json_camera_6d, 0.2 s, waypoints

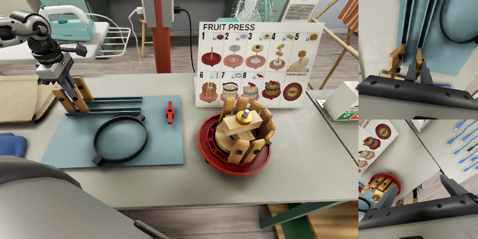R 472 -79 344, 0 62 78, 90 34 -27, 110. L -358 -95 583, 0 62 78, 6 78 -62, 11. Base. Head 26 52. Camera 522, 0 -62 -78
{"right": {"position": [0.472, -0.079, 0.344], "rotation": [0.434, -0.707, 0.559, 0.901, 0.340, -0.269], "gripper": 0.110}, "left": {"position": [-0.358, -0.095, 0.583], "rotation": [0.998, -0.043, 0.040, 0.059, 0.780, -0.623], "gripper": 0.011}, "base": [0.000, 0.000, 0.000], "head": [0.449, 0.901]}

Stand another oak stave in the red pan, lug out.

{"right": {"position": [0.472, -0.079, 0.344], "rotation": [0.434, -0.706, 0.559, 0.901, 0.340, -0.269], "gripper": 0.110}, "left": {"position": [-0.358, -0.101, 0.575], "rotation": [0.998, -0.045, 0.040, 0.060, 0.781, -0.622], "gripper": 0.000}, "base": [0.000, 0.000, 0.000], "head": [0.439, 0.899]}
